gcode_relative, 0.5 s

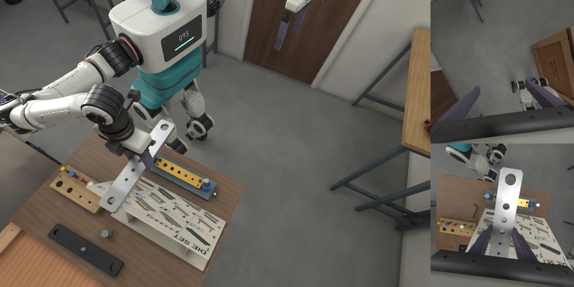R 364 -418 317, 1 0 -100, 97 25 1, 54. L 407 330 346, 0 0 -100, 0 -100 0, 128. Base. Camera 686 -488 910, -28 38 -88, 76 64 4

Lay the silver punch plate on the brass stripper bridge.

T1 G91 G1 X-3.4 Y48.9 Z-28.6 A-0.1 B0.1 C38.7 S43.7
